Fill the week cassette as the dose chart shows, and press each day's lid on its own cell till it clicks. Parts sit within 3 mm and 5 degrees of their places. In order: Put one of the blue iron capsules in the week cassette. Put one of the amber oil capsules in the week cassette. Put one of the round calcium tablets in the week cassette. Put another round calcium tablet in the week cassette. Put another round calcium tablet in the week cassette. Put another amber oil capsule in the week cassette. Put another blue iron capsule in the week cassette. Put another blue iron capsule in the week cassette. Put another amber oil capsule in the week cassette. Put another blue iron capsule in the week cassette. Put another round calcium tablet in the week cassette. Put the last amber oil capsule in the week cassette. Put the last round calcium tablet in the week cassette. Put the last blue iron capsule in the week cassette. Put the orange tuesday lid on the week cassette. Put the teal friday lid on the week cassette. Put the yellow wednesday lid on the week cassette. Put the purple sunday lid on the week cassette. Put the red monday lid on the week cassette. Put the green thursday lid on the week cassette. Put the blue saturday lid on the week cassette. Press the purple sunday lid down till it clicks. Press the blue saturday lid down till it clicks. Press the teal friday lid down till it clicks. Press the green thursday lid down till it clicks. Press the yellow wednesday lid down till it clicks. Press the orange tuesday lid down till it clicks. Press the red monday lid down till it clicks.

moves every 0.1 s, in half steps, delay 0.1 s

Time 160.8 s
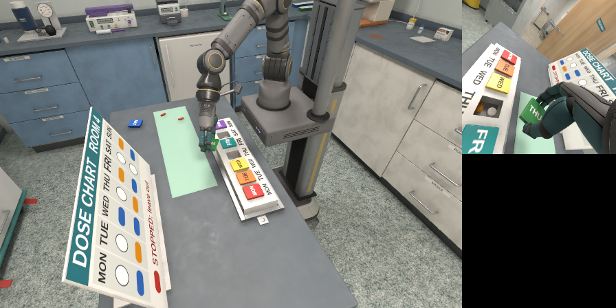C542 R484612389500600498479498402041t513513604i517566605m503566605e534537471

R534486507500536500500
R527492504500544500500
R522494503500546500500
R522496501500546500500
R520498502498546499500
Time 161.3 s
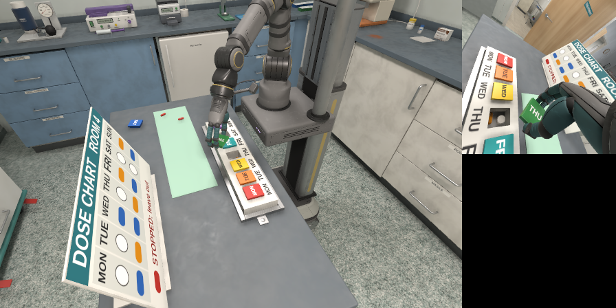C542 R490610390499600499457499410041t513513604i517566605m503566605e538535477

R519500501498546499500
R517502500500548500500
R517504500500548500500
R517506500500548500500
R516508499499548502500
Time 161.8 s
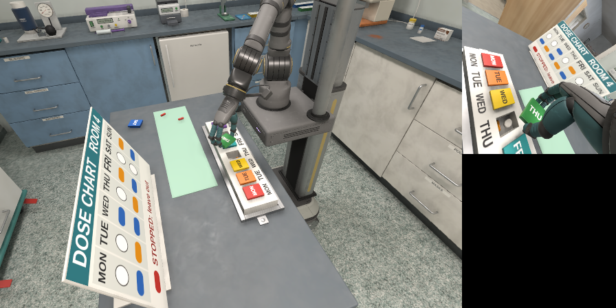C542 R495610390499600499431499428041t513513604i517566605m503566605e540535478

R516510499499548502500
R516512499499548502500
R514514500499546502500
R513514499500540500500
R510516500500534500500
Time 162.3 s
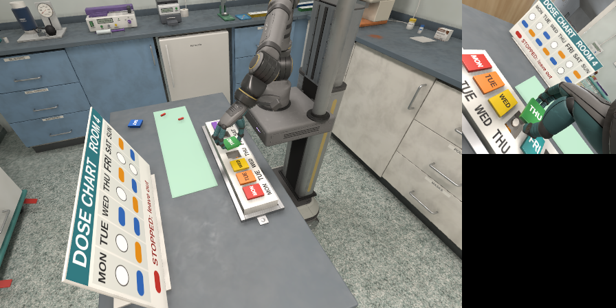C542 R498613389498600499411498454041t513513604i517566605m503566605e542536474

R507522500500522500500
R503530502
R502528501
R499522502
R499512502498500499500
